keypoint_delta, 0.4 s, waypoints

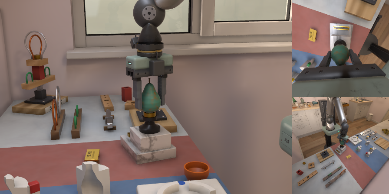R 8 244 837, 0 100 0, 87 0 50, 57. Base. Camera 1170, 0 27 96, 100 1 0

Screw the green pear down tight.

R500500500504500559497500440 B500500500
